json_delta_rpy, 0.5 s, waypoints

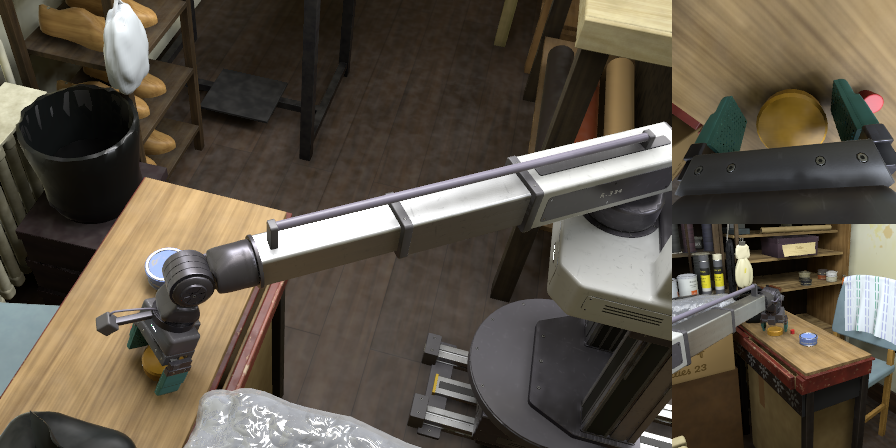R 759 544 762, 27 33 -90, 77 -64 0, 90. Base. Camera 378 1075 1796, 13 -66 -74, -96 -26 6

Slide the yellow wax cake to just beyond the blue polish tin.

{"arm": {"position": {"x": -1.2, "y": -5.3, "z": -3.0}}, "base": {"forward": -0.1, "left": 0.0, "turn_left": 0.0}}
